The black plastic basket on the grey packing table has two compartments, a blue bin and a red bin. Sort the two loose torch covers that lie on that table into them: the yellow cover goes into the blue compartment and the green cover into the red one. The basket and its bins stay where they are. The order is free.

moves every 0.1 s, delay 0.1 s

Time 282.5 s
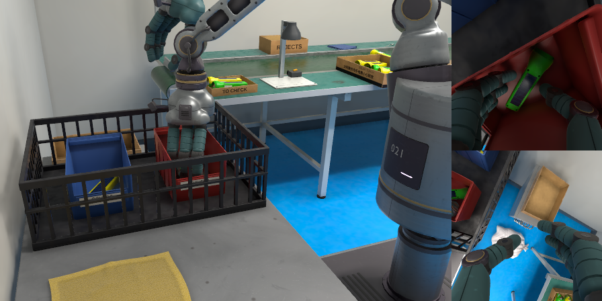C524 R453573593466594502431473568057t500472732i537536735m500556735r463586735e578441626 L478633518499600495513505599075t500546735i537465735m500442737r463414735e572484517

hold
Lt500493501
hold
hold
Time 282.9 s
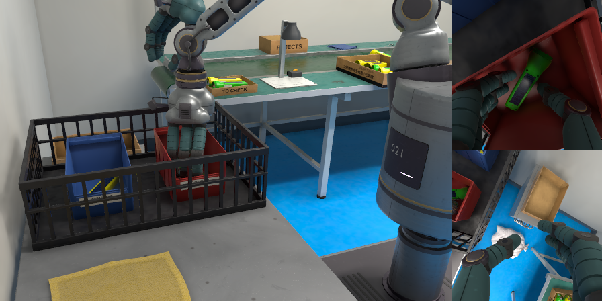C524 R453573593466594502431473568057t500472732i537536735m500556735r463586735e578441626 L478632519499600496514504599067t500539739i537464735m500444737r463414735e572484516

L501495498
L502488498
L501476500m500500499
L501465500
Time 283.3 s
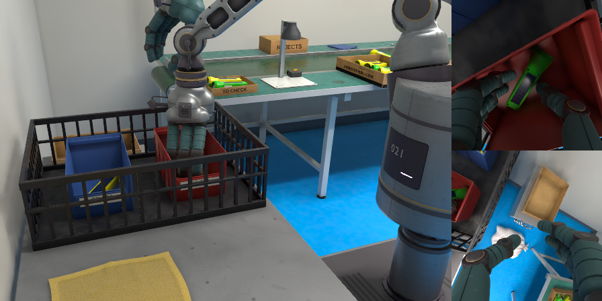C524 R453573592466594502431473568057t500472732i537536735m500556735r463586735e578441626 L478631518499600496513504599065t500537739i537464735m500444737r463414735e573482516

L501454499m500499498
L502447499
L501443500
L501443500
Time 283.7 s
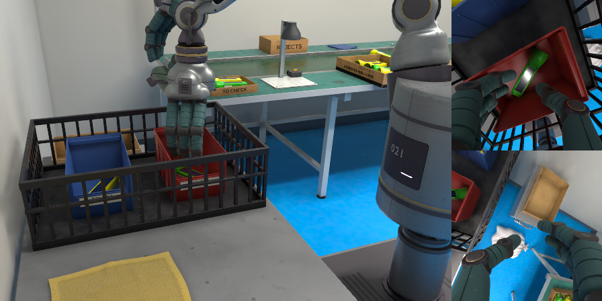C524 R453573593466594502431473568057t500472732i537536735m500556735r463586735e578441626 L478616518498600496513505599065t500537739i537464735m500444736r463414735e578472516

L504444499500500500500
L510445498501500502500
L521450496502500505500
L531456494502500507500
